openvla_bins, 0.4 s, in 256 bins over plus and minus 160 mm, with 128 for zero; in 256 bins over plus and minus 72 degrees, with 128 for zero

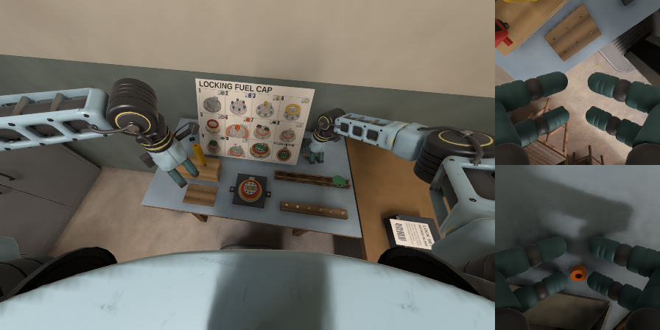R 271 -40 759, -5 51 86, 16 86 -49, 17, tips 19 -16 109, 19 17 109, -19 17 109, -19 -17 109. L -180 19 461, 0 49 87, 71 62 -35, 15, tips 19 16 109, 19 -16 109, -19 -15 109, -19 16 109. Base. Head 0 60. Camera 634, 0 -50 -87

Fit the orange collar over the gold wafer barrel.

128 128 128 128 128 128 3 128 133 128 128 123 128 128 123 128 128 133 128 128 128 128 128 128 128 34 128 128 128 128 128 128 128 128 128 128 128 128 128 128 128 128 128
